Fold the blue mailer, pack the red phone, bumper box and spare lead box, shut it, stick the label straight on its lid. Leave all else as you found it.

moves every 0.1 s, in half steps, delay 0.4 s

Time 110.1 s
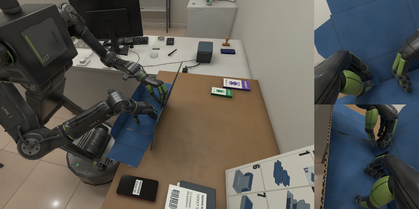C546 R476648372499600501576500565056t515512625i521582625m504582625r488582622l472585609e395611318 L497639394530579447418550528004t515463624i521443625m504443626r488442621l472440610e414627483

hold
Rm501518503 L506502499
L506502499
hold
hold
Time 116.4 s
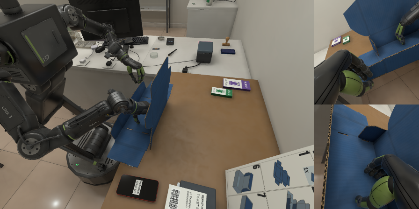C546 R476648372499600502576500565056t515511624i521582626m504582625r488582622l472585609e395611318 L465637431517591462409530530005t515463624i521443625m504443625r488442621l472440610e405602528

Rt500499500 L560496460505498515500e583500468
L552490453511500531500m501499500
Ri500501500 L536482452513500535500
Rm502515503 L517480456513500535500
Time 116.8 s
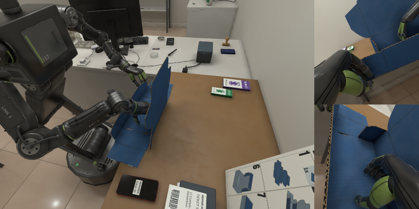C546 R476648372499600502576499565056t515512624i521582626m504583625r488582622l472585609e395611318 L471645429534583456417549528005t515463624i521443625m504443625r488442621l472440610e397611523

Ri499501500 L503478452511502534500i500497501
Rt499500501 L493480448512502529500m499500500
L485484442510500525500
Rm501516503 L480490439507500522500
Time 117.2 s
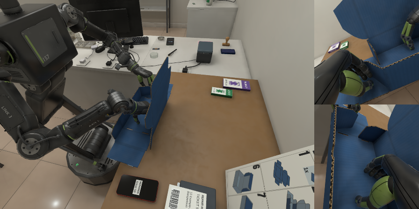C546 R476648372499600502576499565056t515511624i522582626m504582625r488582622l472585609e395611318 L481643421519590461410532530004t515463624i521445625m504443625r488442621l472440610e416609515

Rt499500500 L476494456505500518500
L473498480504500512500t502500500i500501499
L473500494503500507500t502501500
Ri500499500 L473500497503500507500i500501500
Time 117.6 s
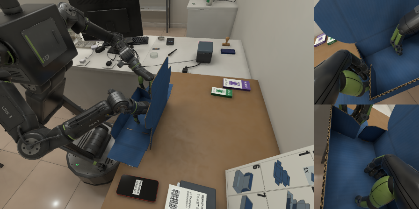C546 R476648372499600501576500564056t515511625i521583626m504582625r488582622l472585609e395611318 L479639410498595468406509532005t514463624i521442626m504443625r488442621l472440610e429609503

Rm501516503 L484500499
Lt501502501
Rt499500499i500499499
hold
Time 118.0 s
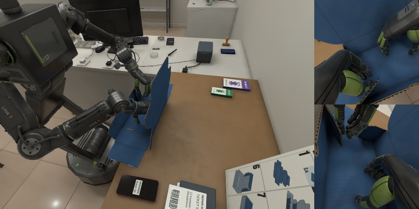C546 R476648372499600501576500565056t515511625i521583626m504582625r488582622l472585609e395611318 L473639403489595471405498532004t515462624i521443625m504443625r488442621l472440610e432610497

hold
Rt499500500i500500501m501517503
Lt500501500
Lt499501500
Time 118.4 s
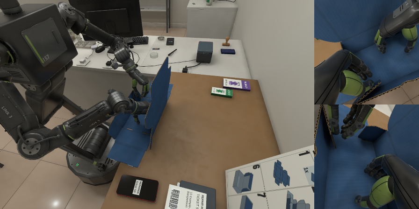C546 R476648372499600501576500565056t515511625i521582625m504582625r488582622l472585609e395611318 L470638403487595472405496532005t516463624i521443626m504443625r488442621l472440610e432611496

hold
L500502500
Ri501500500
L502500501
hold
Rt499499501 L502500501
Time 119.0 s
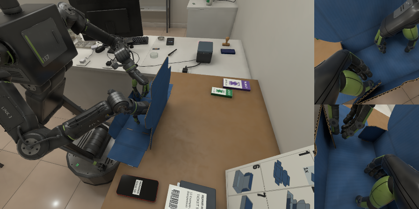C546 R476648372499600502576499565056t515511624i521582626m504583625r488582622l472585609e395611318 L470639403487595472405496532005t516463624i521443626m504443625r488442621l472440610e432611496

hold
hold
hold
Ri500501500
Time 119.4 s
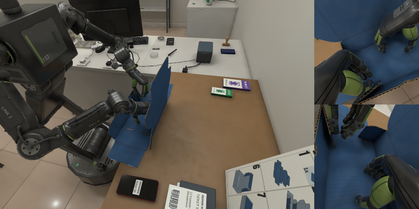C546 R476648372499600502576500564056t515512624i521582625m504583625r488582622l472585609e395611318 L470639403487595472405496532005t515463624i521443626m504443625r488442621l472440610e432611496

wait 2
Rt499498499 L500500500t499502501
hold
Ri499501499 L502502501
hold
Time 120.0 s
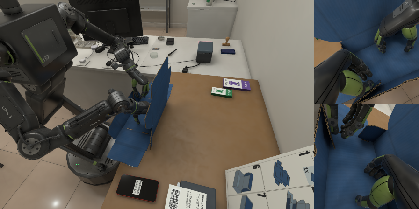C546 R476648372499600501576500564056t515512625i521582625m504583625r488582622l472585609e395611318 L470639403487595472405496532005t515463624i521443626m504443625r488442621l472440610e432611496

Rt501500500
Ri500500501 L502500501
Rt501501501 L506500502498500499500t500500499
Rm500516503 L521500504495500490500
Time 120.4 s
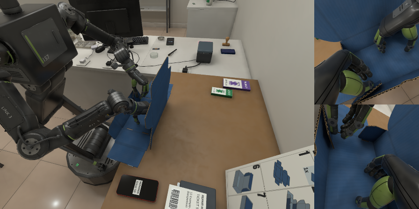C546 R476648372499600502576500565058t514510624i521583625m504583625r488582622l472585609e395611318 L470639403487595472405496532006t515464625i521443626m504443625r488442621l472440610e432611496

Ri501499500 L537500510493500478500
L534500525490500475500
L524500537489500473500
Ri500499500 L515498546492500480500
Rt502501500i500499500 L513496546494500487500t500499500
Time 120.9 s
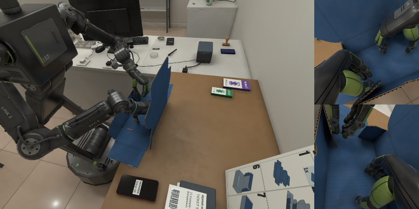C546 R476648372499600501576500565058t514511625i520583626m504583625r488582622l472585609e395611318 L472639404490595471405500532005t515464624i521443626m504443625r488442621l472440610e431611497

L516496549497500491500
L511496548500502493500
L494498539503510488500
Ri500498500 L475500527508522481500
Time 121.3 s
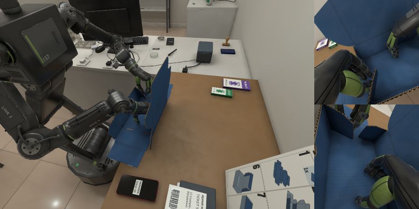C546 R476648372499600501576500565057t514511625i521583625m504583625r488582622l472585609e395611318 L477638411507593465407519532006t515464624i521443626m504443625r488442621l472440610e425610507

Rt502502499m501515503 L466502523509526475500
Rt503502499 L465502520510526473500
L461502513509524472500
Rt500500501 L456502505504524472500
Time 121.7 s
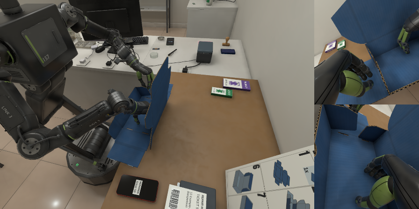C546 R476648372499600501576500565057t514511625i521583625m504583625r488582622l472585609e395611318 L478637421514592464410527535005t515463624i521443626m504443625r488442621l472440610e420605517

Rt498499501 L453502498503522471500
L454502496504522469500
Rt498498500 L461502494504522469500e465502513
L467502488504522469500
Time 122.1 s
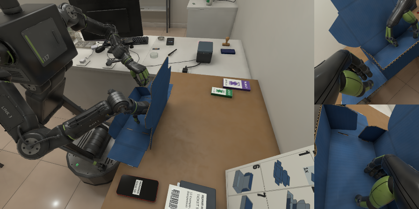C546 R476648372499600502576500565055t517513624i521582625m504582625r488582622l472585609e395611318 L470637425526591467426541553005t515463624i521443626m504443625r488442621l472440610e413600525

Rt497497500 L477504480503522471500
L485504476503522471500
Rt497497500 L489504473504522469500
L489504473504522469500
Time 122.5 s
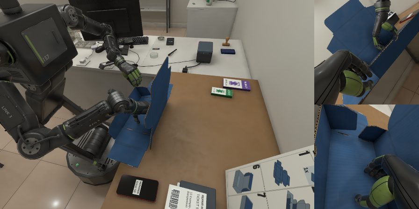C546 R476648372499600501576500564054t517513625i521582625m504583625r488582622l472585609e395611318 L461637424541584464448554566005t515463624i521443626m504443625r488442621l472440610e404601529

Rt497497500 L490502475504522472500
Rt497497500i499500500 L496502473504520476500
Rt497496500m502515504 L509502475502512487500
L524500478
